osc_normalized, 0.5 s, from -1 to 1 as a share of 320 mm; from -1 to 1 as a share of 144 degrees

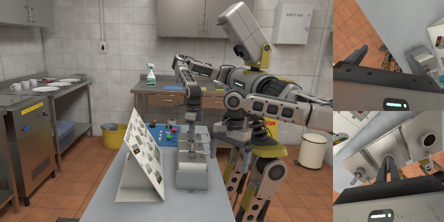R 331 11 177, -1 1 -100, -46 -89 -1, 11. L 310 380 233, 1 0 -100, 55 -84 0, 110. Base. Camera 629 1033 607, -16 -94 -29, -99 16 2

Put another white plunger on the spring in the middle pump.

[-0.002, 0.001, -0.028, -0.001, -0.003, 0.000, 1.00, 0.000, 0.000, 0.000, 0.000, 0.000, 0.000, -1.00, 0.000, 0.000, 0.000]
